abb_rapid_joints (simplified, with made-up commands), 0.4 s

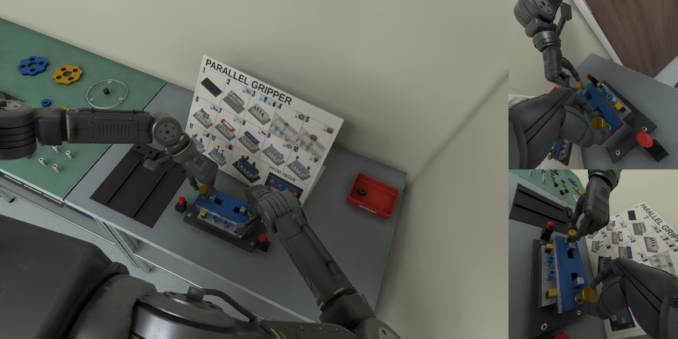R joints 16 52 -47 108 40 -43 10, 442 -199 103, 0 0 -100, 81 58 0, 14, tips 6 22 104, 12 59 105, 5 38 53, -8 35 47, -18 35 43. L joints 57 14 -88 68 95 -49 -61, 465 -57 100, 1 0 -100, 21 98 0, 13, tips 19 -22 104, 13 -58 106, 5 -37 53, -9 -35 48, -18 -34 44. Torso joints 933. Base. Camera 70 -265 876, 53 11 -84, 28 -96 6
T_ROB_R: MoveAbsJ [15.6,52.2,-46.7,107.7,40.3,-43.5,9.9], v10, fine, tool0;
T_ROB_R: g_MoveTo 13.5;
T_ROB_R: Set_thumb [5.8,22.1,103.7];
T_ROB_R: Set_index [12.2,58.5,105.4];
T_ROB_R: Set_middle [5.5,38.0,52.8];
T_ROB_R: Set_ring [-8.0,34.8,47.3];
T_ROB_R: Set_little [-18.4,35.2,43.0];
T_ROB_L: MoveAbsJ [57.1,13.8,-88.5,67.9,95.2,-49.0,-61.2], v10, fine, tool0;
T_ROB_L: g_MoveTo 13.5;
T_ROB_L: Set_thumb [19.2,-21.8,104.0];
T_ROB_L: Set_index [13.2,-58.4,105.5];
T_ROB_L: Set_middle [5.4,-37.4,52.6];
T_ROB_L: Set_ring [-8.7,-34.7,47.8];
T_ROB_L: Set_little [-17.9,-34.0,43.6];
Set_torso [932.7];
Set_base [0.0,0.0,0.0];

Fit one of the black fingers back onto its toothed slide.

T_ROB_R: MoveAbsJ [0.9,53.8,-34.5,118.9,19.4,-53.2,39.9], v150, fine, tool0;
T_ROB_R: g_MoveTo 20.9;
T_ROB_R: Set_thumb [12.0,16.3,104.7];
T_ROB_R: Set_index [12.1,62.0,105.4];
T_ROB_R: Set_middle [5.5,37.3,60.4];
T_ROB_R: Set_ring [-8.0,33.8,52.3];
T_ROB_R: Set_little [-17.5,33.6,48.4];
T_ROB_L: MoveAbsJ [58.7,22.7,-92.2,85.9,72.3,-38.2,-18.6], v200, fine, tool0;
T_ROB_L: g_MoveTo 17.8;
T_ROB_L: Set_thumb [16.8,-17.6,104.0];
T_ROB_L: Set_index [13.2,-61.2,104.7];
T_ROB_L: Set_middle [5.4,-36.4,56.6];
T_ROB_L: Set_ring [-8.7,-34.7,50.8];
T_ROB_L: Set_little [-17.9,-34.0,45.6];
Set_base [0.0,-0.1,0.0];
